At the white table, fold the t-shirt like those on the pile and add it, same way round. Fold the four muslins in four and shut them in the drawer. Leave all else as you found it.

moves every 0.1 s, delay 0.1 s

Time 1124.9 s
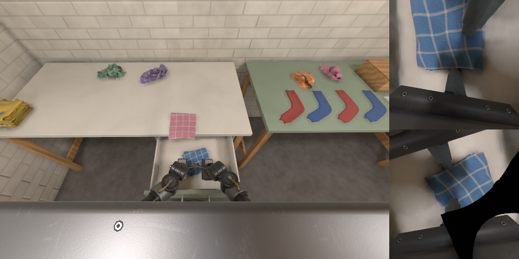C557 R513721323467588534501464593000e567646241 L490722324508592538501538407000e441646246 E500557

R500492500 L500490500
R500485500499500499500 L499483500501501499500
R500480501500500499511 L497479500502501499511
R499477502505500499500 L494477502505501499500
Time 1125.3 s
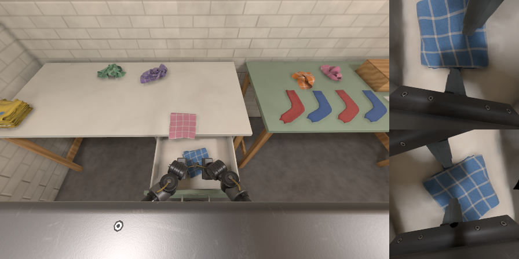C557 R513717322468589534500465594000e567646240 L490718324509592538500538408000e439646245 E500557

R498476503510501498522 L492475503509500499522
R497477504513501498500 L489475503511500500500
R496477506514501498511 L486475503512500500521
R496477507514501498500 L485476504512501499500
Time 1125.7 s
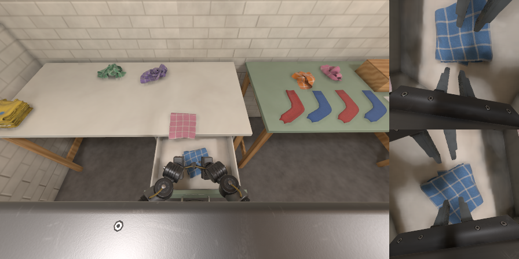C557 R512706324471583548500450586033e572646236 L485706325510585551500552414033e428645243 E500557

R495476508514501498509 L485476504513501499509
R493475509515501498500 L485476507514500500500
R491474510515502499509 L485475509515500500509
R490475512515502499500 L486475512515500500500
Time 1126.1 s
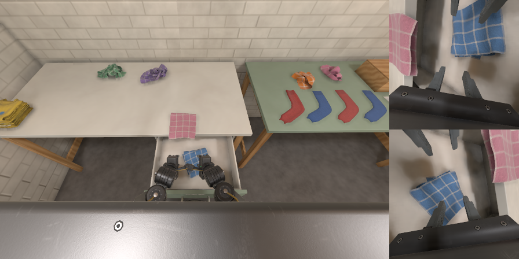C557 R509696328473571565500433574051e573646235 L479695328511573567500567426051e420644240 E500557

R490476513515501499509 L485476514514500500509
R491478515514501498500 L487478516514500500500
R494480516514501499500 L488480517514499500500
R496482519513501500500 L490483519513499500500
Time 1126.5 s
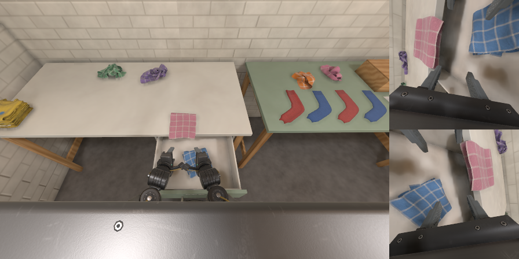C557 R506686334476557579500419559060e569646236 L474686334511559580500581441060e415643239 E500557

R499485520511500500503 L490485521511500500503
R500488522509500500500 L493487522509500500500
R501490523508500500500 L495489523508500500500
R502493520506500500500 L497493519507500500500
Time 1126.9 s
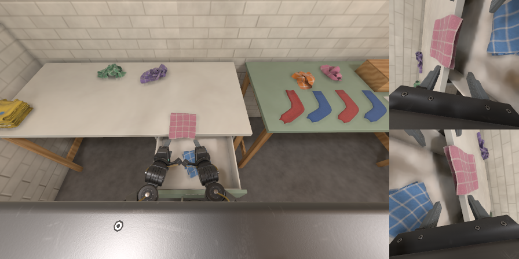C557 R505681343476545586500412547063e569646240 L470680343511547588500588453063e413642243 E500557

R503495515505500500500 L497495515505500500500
R502498508 L499497508
hold
hold
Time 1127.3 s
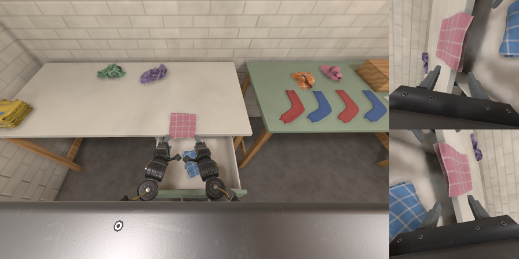C557 R506680347476542588500410543063e569646243 L469679347511543590500590457063e413642245 E500557

R500499500
hold
R499501501 L500502501
R497504502 L501504502501500500500
R495507504501500500503 L501507504501500500503
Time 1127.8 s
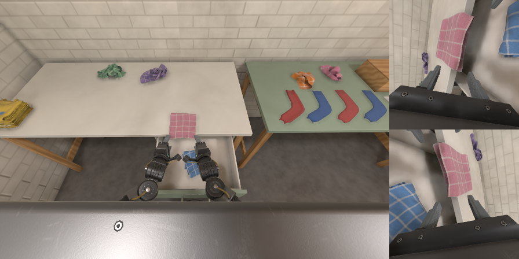C557 R506680347476542588500410543063e568646244 L469680347511543590500590457063e414642245 E500557

R494509507 L502510506501500500500
R493510509501501500504 L502511509501500500500
R493510510 L502511510501500500500
R494508511501500499500 L502509511501500500500
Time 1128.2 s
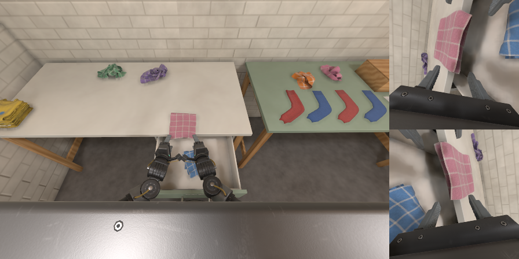C557 R503684350477540588500409542067e564646247 L470684350511541591500591459066e416643248 E500557

R495505511501500499500 L502506512
R497503512 L502503513501500500503
R499502514 L501502514
R500501515 L501501514
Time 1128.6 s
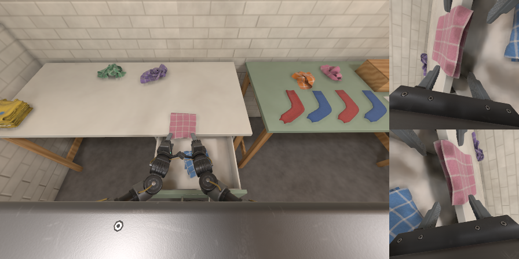C557 R501686355477540589500409541067e561645252 L471686355511540591500592460068e419643252 E500557

R500501514 L500501515
R500500513 L500500513
R501500510 L500500510
R501499507 L500499507
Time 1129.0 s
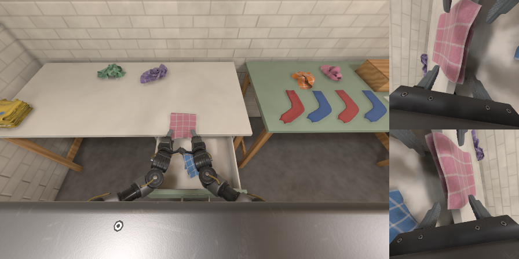C557 R501686360477540589499409541067e560644255 L471686360511540591500592460069e420643255 E500557

L499500503
hold
hold
hold
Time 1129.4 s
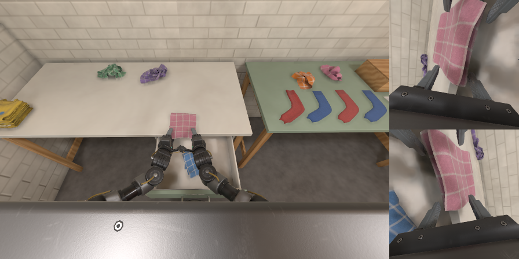C557 R501686362477540589500409541067e560644257 L471686362511540591500592460069e420642256 E500557

hold
hold
hold
R501500499
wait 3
R499498500500501500497 L500498500499500500495
R499496500500501500491 L500496499499500500489
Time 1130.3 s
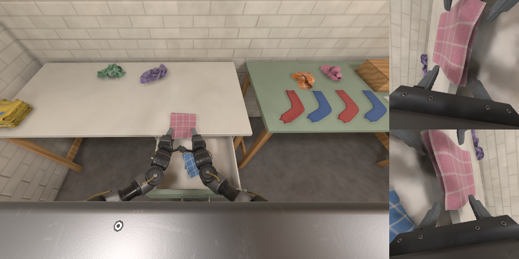C557 R502686362477540589500409541067e560644256 L471686362511540591500592460069e420642256 E500557

R499495499 L500494499
R500495499500500500494 L500495498500500500492
R500495498 L501495497
R500495497500500501494 L501495496500500500493
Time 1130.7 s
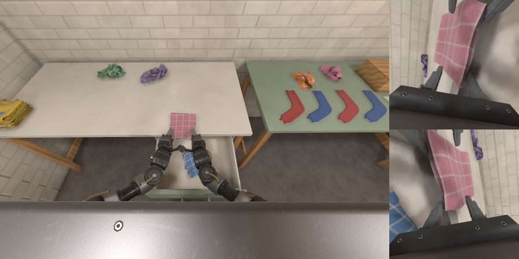C557 R501684362478540589500409541052e560644256 L471684362511541591500591459052e419642256 E500557

R500494495 L500494496
R500494495500500500494 L500494496500500500495
R500495495 L500495495
R500495495500500500495 L500495495500500500494
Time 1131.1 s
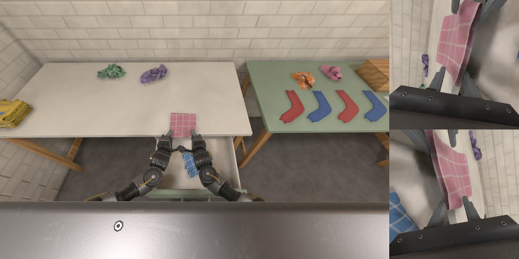C557 R501682360478540589500409541040e561645254 L471682360511541591500591459040e418642255 E500557

R500496496 L500496497
R500496498501500500496 L500496498500500500496
R500497501 L500497500
R500498503500500500497 L500498503
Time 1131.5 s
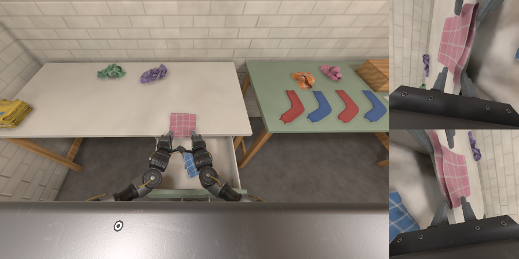C557 R501680359478539589500409540031e562645253 L471680359511541591500591459030e417642254 E500557

R500499505 L500499505
R500500505 L500500505
R500500503
L500499501500500500497
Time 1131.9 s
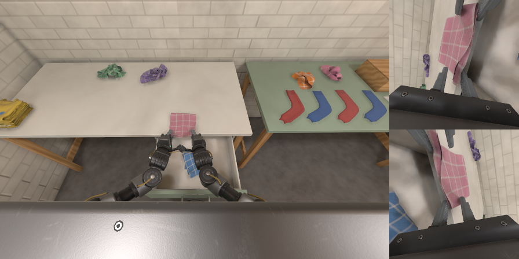C557 R501680360478539589500409541028e561645254 L471680360511541591500591459030e417642255 E500557

hold
hold
hold
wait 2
R500499498 L500500498501500501500
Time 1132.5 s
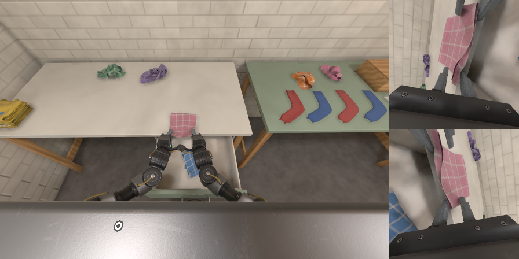C557 R501680360478539589500409541028e561645254 L471680360511541591500591459027e417642255 E500557

R500499496 L500499497
R500499494 L500499495
R501499494 L499499494
R500498494 L500499493
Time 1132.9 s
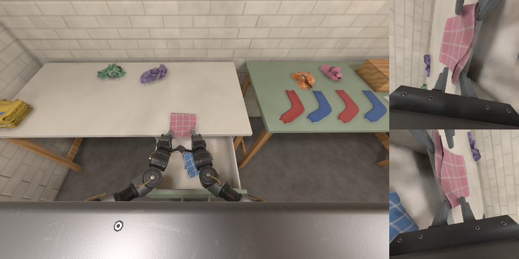C557 R501679358478540589500409541028e562645253 L471679359510540591499591460027e417642253 E500557

R500498495 L500499494
R500499496 L500499496
R500499497 L500499497
hold
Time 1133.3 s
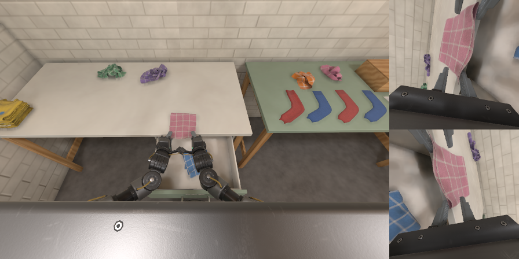C557 R501679357478540589500409541028e562645251 L471679357510540591499591460027e417642252 E500557

hold
hold
R501502500500499500496 L501501501500499499496
R502503501500499499490 L501502501500499499490
R502504502 L501503502
